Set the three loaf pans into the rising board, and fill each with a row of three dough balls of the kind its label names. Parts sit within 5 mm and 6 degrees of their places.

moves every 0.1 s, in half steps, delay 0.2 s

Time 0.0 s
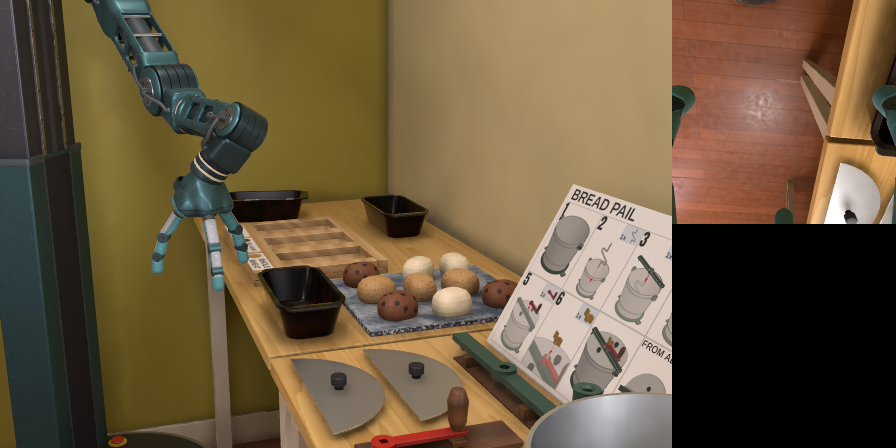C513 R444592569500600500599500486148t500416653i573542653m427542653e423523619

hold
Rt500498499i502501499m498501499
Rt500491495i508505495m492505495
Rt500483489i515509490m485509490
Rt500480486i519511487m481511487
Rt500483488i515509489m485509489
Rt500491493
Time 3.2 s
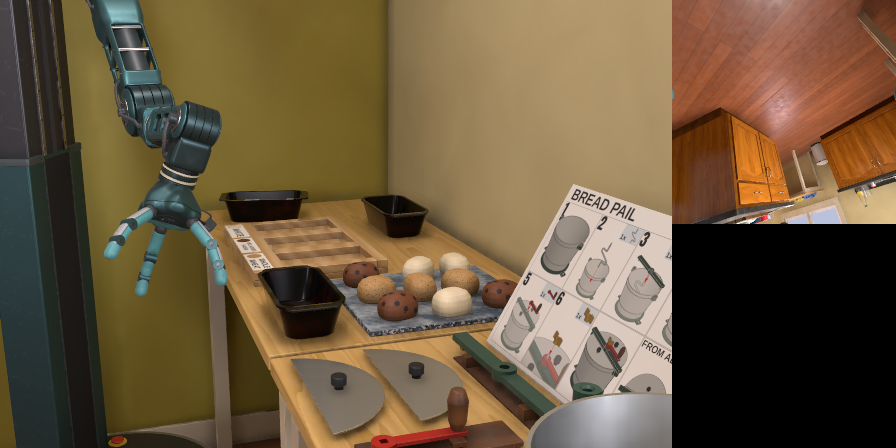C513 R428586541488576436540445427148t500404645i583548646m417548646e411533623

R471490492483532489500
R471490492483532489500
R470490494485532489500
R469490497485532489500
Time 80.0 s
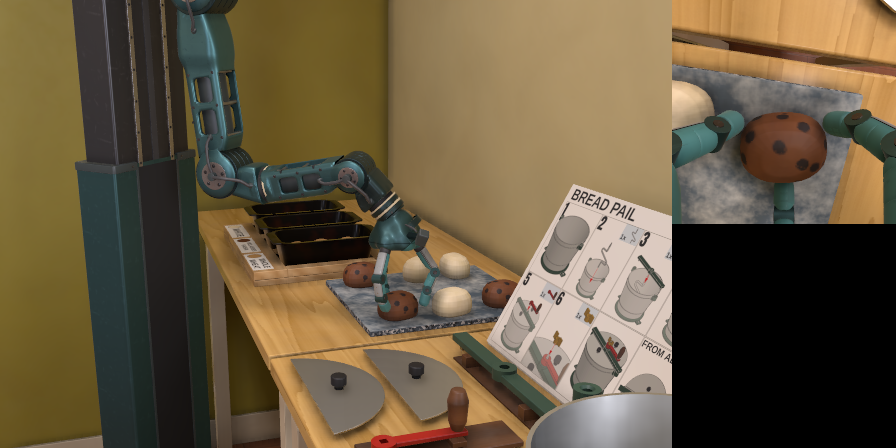C513 R525616595503599486400504508073t500455652i539522652m462522653e445563629

Rt500512500i490494500m510494500
Rt500502500i498499500m503499500
Rt500504499i496498499m505497499
Rt500504499i495497499m505497498
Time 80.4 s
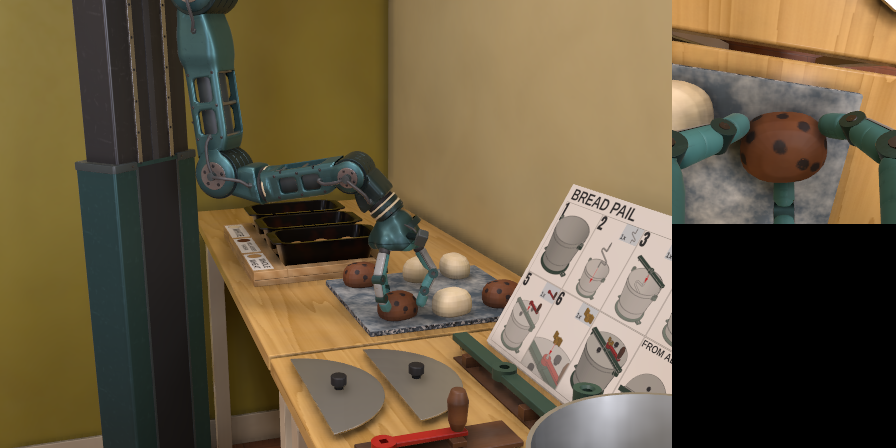C513 R525616595503599486400504508058t500463653i533519653m468518653e445563629

R500498500
R500490500
R500480500
R502462499
R502450499
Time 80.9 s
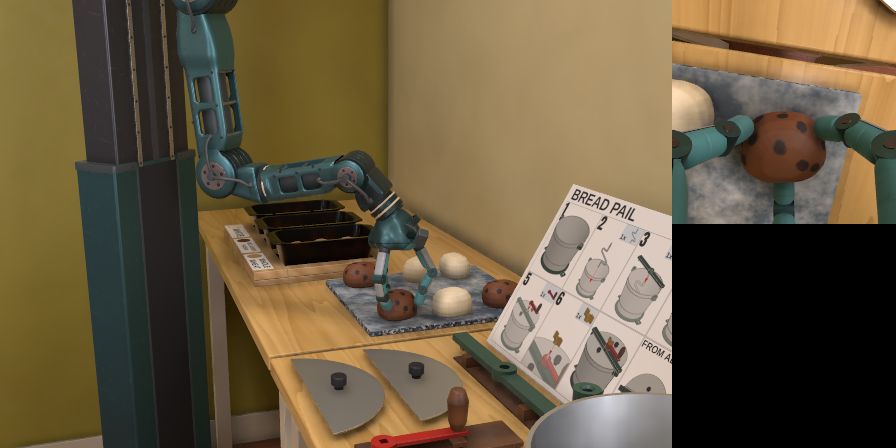C513 R525614595503599486400504508055t500464652i531518652m470518652e445563629

R500446500m504498499
R500450500
R500468500
hold
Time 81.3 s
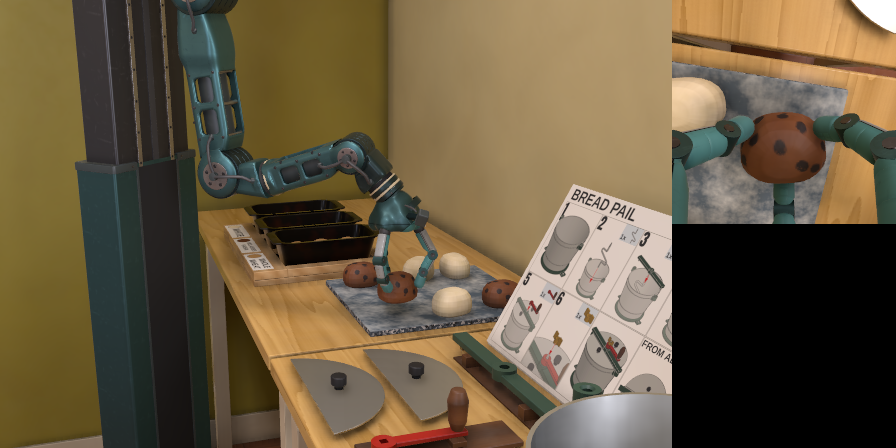C513 R525604595503599486400504508054t500464652i530518652m470517652e446563629

hold
Rt500503499
R501496502500498500500
R498476511
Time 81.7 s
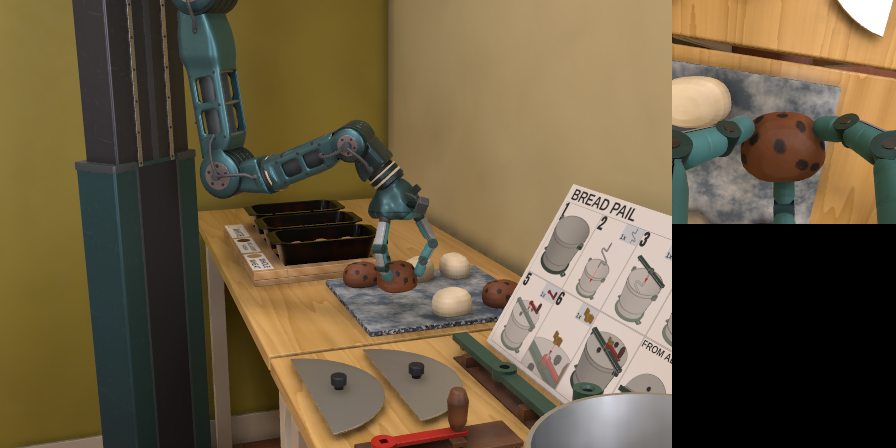C513 R525602595503599486400504508054t500464652i530517652m470517652e447563628

R493454526500496500500
R484454555501486502500
R478464583503478501500t500502500
R474478597503470501500
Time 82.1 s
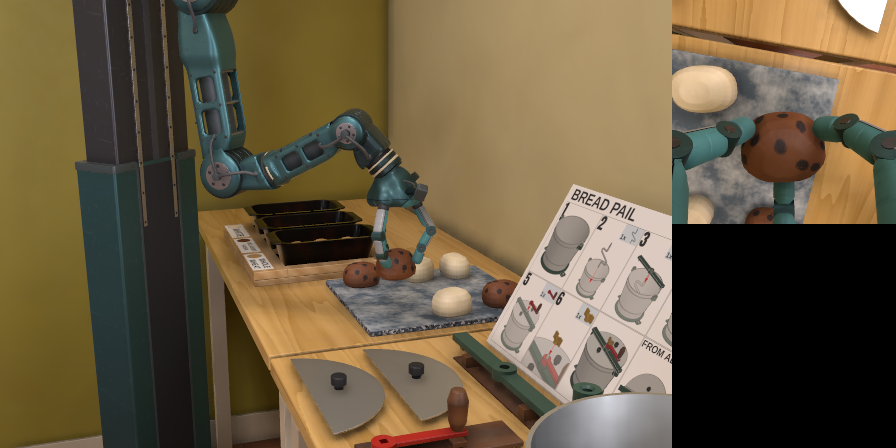C513 R524594601503599486400504503053t500465652i530517652m470517652e446563629

R473492600503466503500
R474498597503464503500i497498499m504498499
R475500595503464501500t500503499
R474500595503464501500
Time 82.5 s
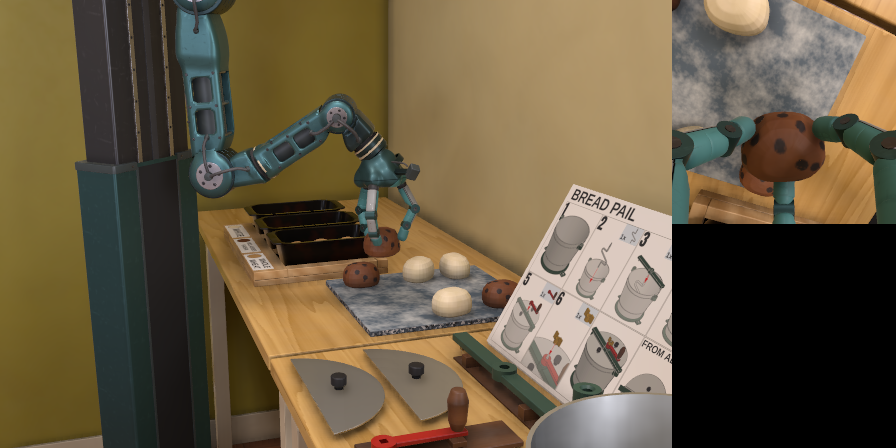C513 R518591623505599488402503478053t500465652i530517652m470517652e439563632

R474500597504464500500
R474500597504464500500
R474498597503464501500
R474498597502462499500
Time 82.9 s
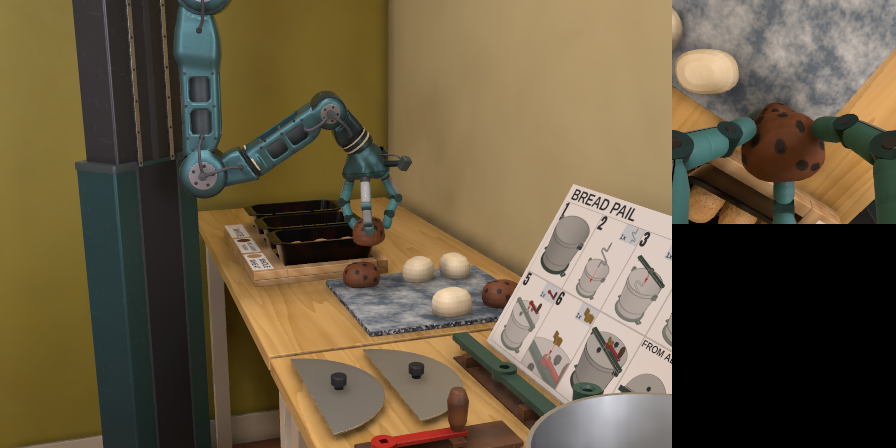C513 R513592644508599491412503453052t500466652i530517652m471517652e434563631

R476500596502462499500
R474500597503464501500
R474500597502464499500t500502500
R474500597502464499500
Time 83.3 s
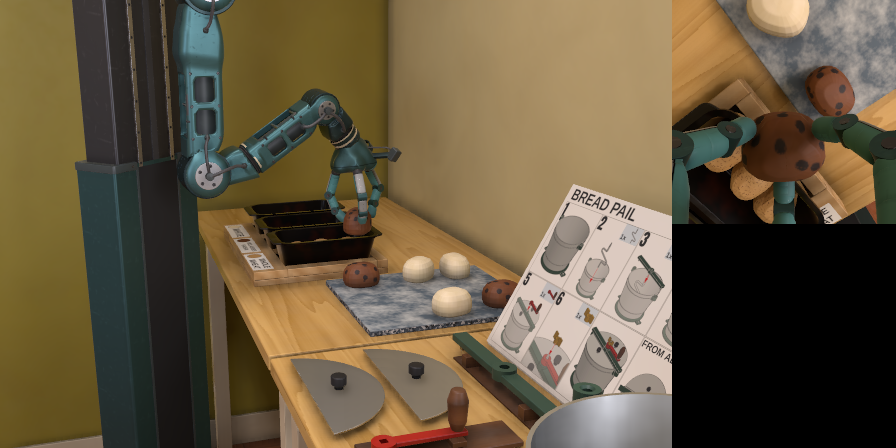C513 R507592665510599494428503430051t500466652i530517652m471517652e436563630

R476498596502464499500
R476498596502464499500m504498499
R474500597502464499500i497498499
R475500599501464497500
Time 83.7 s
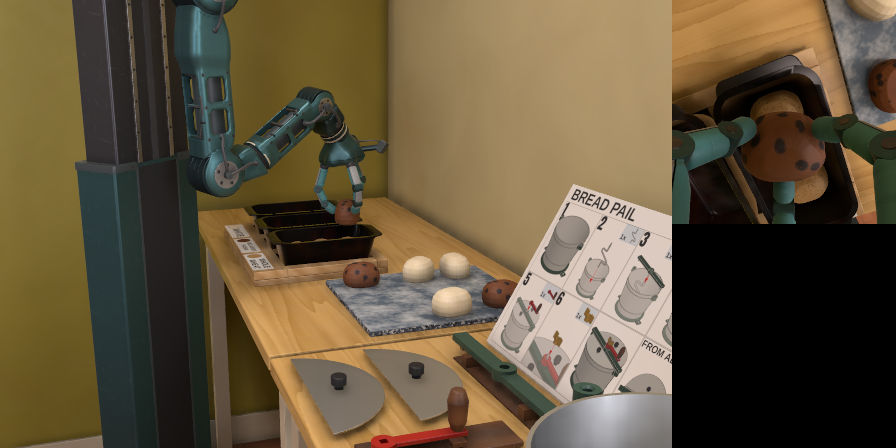C513 R502592686512599497450503414051t500466652i530517652m471517652e441563633

R474502597501466497500
R474512595500472500500
R475528588500482500500
R485554557502490499500
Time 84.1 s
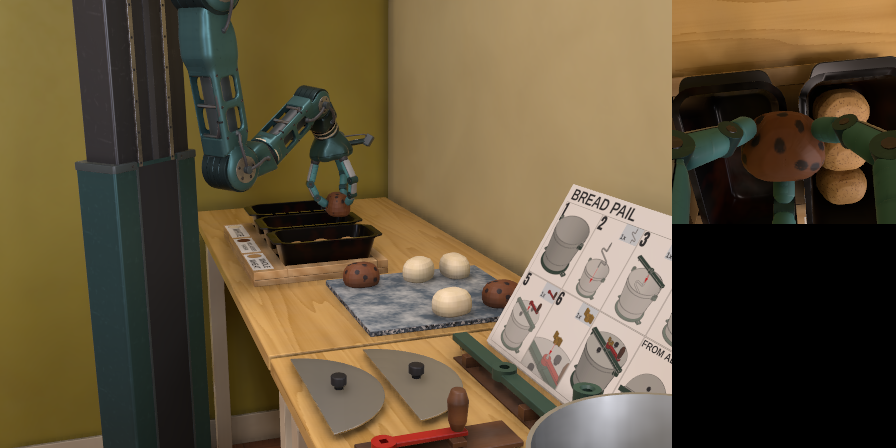C513 R496594710514599499474503403051t500466652i529517652m472516652e447562642

R495572526
R499564503t500503499
R499544498
R499530498
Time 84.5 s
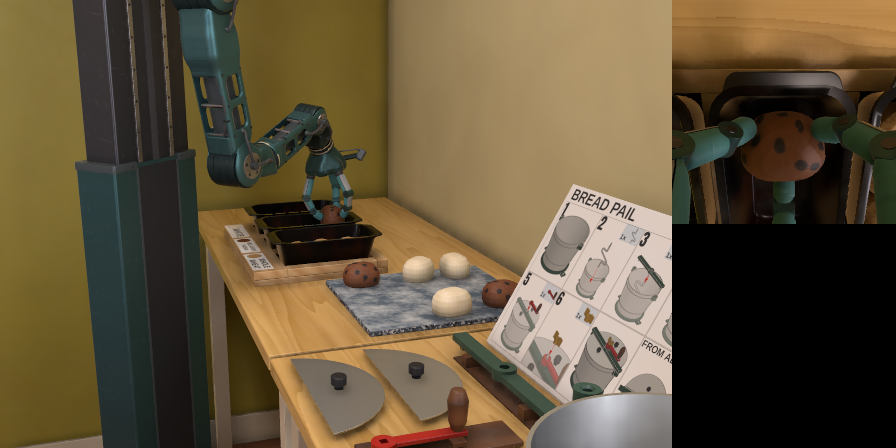C513 R495607716514599500477504403050t500466652i529517652m472516652e447562644

R499524498t500502500
R500514500t500501500i499499500m502499500
Rt500498500i501501500m499501500
Rt500497500i503502500m497502500
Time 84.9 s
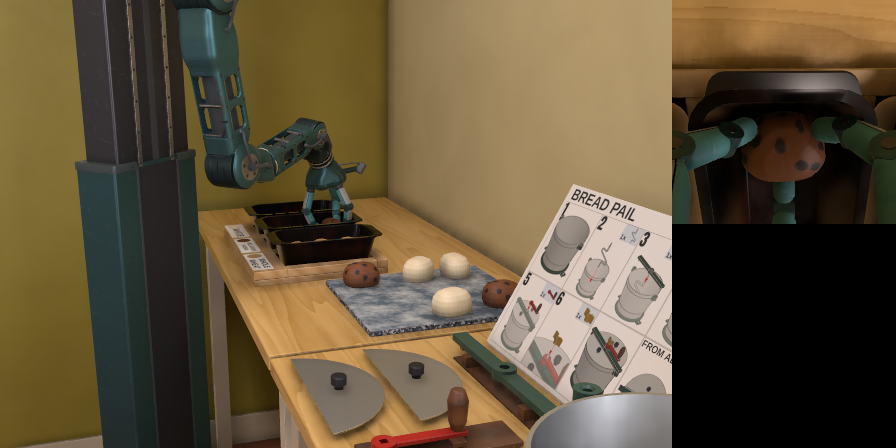C513 R495611716514599501477504403050t500467652i529517652m472516652e446562643

Rt500497500m497502500
R499500498
hold
Ri502501501
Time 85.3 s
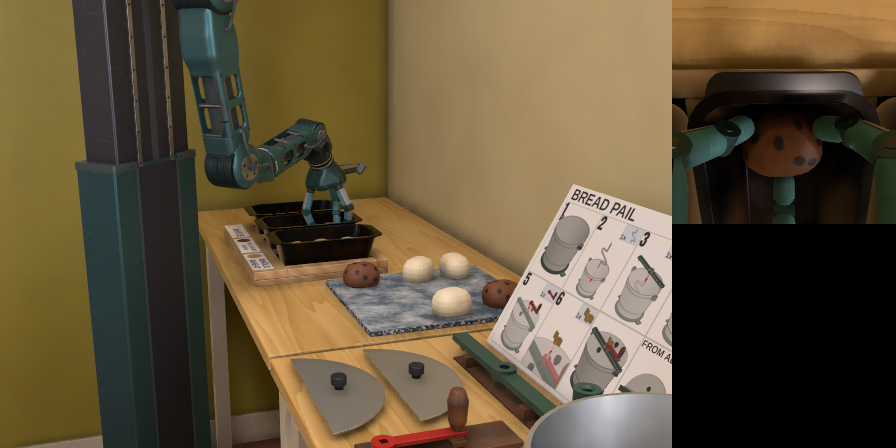C513 R495611716514599501477504403056t500463652i531518652m469518652e446562643

hold
hold
R500480500t500499500i502501500m498501500
R501460497t500497500i504502500m497502500
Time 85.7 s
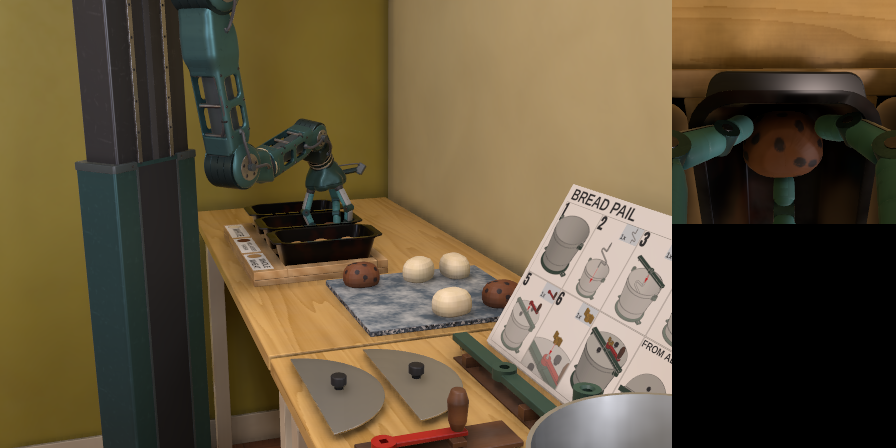C513 R495611716514599501477504403057t500463652i532519653m468518652e446562643

R508444486t500492500i508504500m493504500
R515442471501504502500t500497500i502501500m498501500
R527458441504512505500t500494500i504503500m495503500
R536482414505518509500t500495500i504502500m495503500
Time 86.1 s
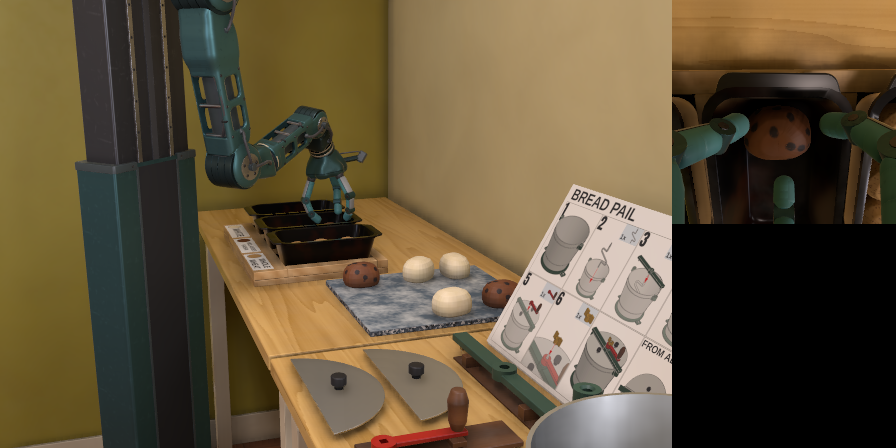C513 R496601713514599501476505403069t500458652i537522653m464521652e447562643

R538494402505522509500
R535498399505524509500
R532500398506524511500
R528502398506524511500
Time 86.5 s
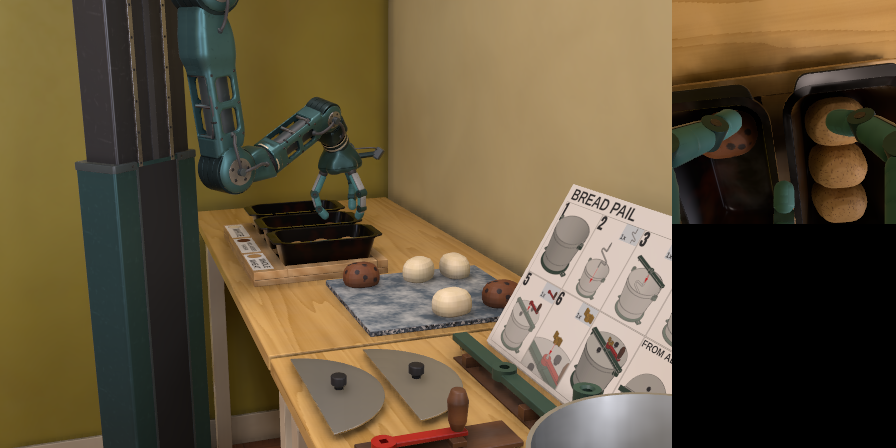C513 R504598690507600505459507409078t500453652i541524653m459524652e443563635

R524500397506524511500
R521500396504526511500
R515502396502526512500
R512504395502524512500
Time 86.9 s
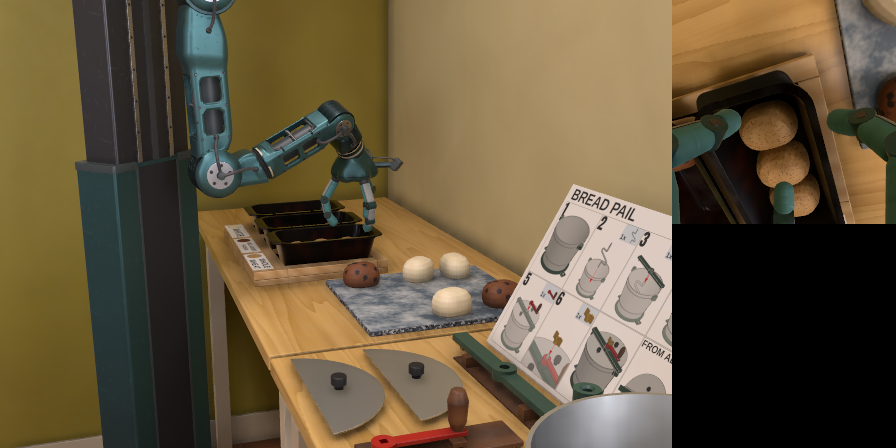C513 R509598668500600510442508419078t500453652i541524653m459524652e439563631

R508506395502522510500
R502512401502520510500
R498524426500514506500
R497530452499506503500
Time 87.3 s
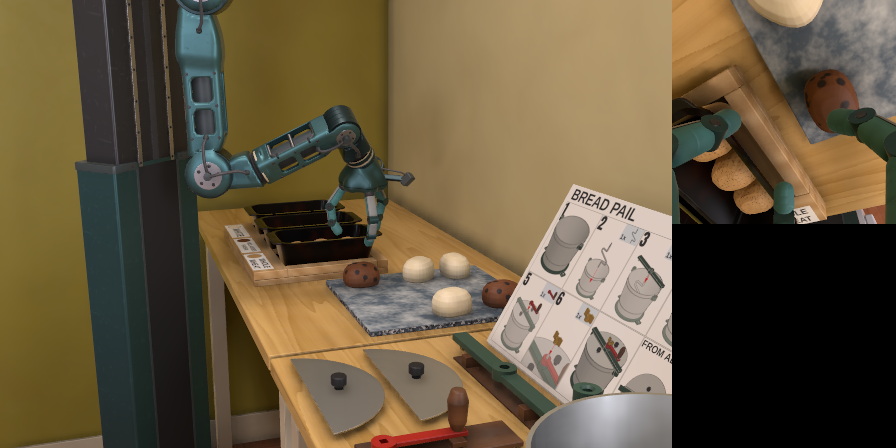C513 R510600646494599513429505429078t500453652i541524653m459524652e438563632

R498520477
R500508494498500501500
hold
hold
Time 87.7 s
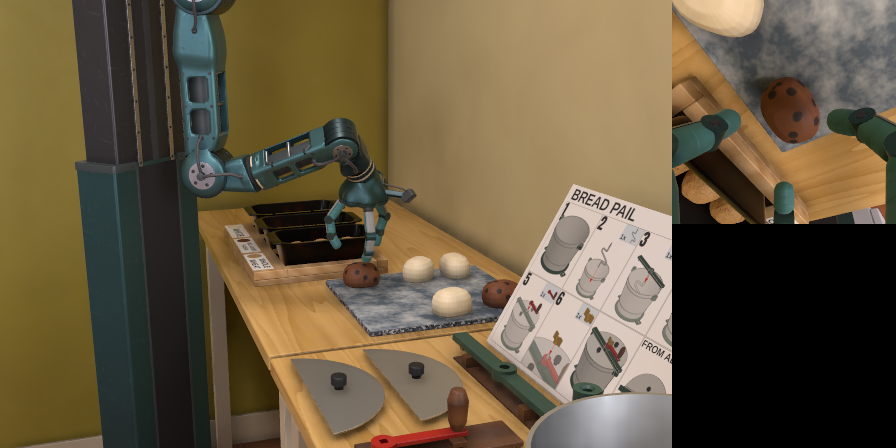C513 R509604642493599513428504430078t500453652i541524653m459524652e437563632

R503520501
R503538501
R500544500
R500540500t500502500i498499500m502499500
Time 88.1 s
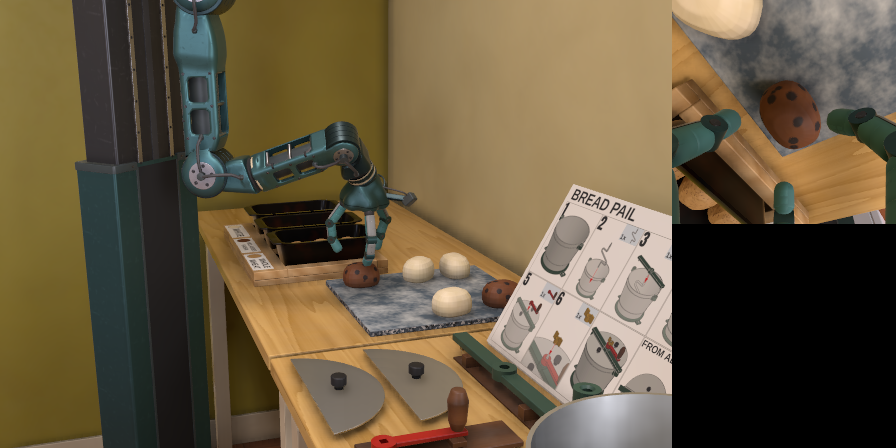C513 R510608642493599513428504430078t500453652i541524653m459524652e436563632

R502532499t500503500i496498500m504498500
R500524500t500502500i498499500m502499500
R500514500
hold
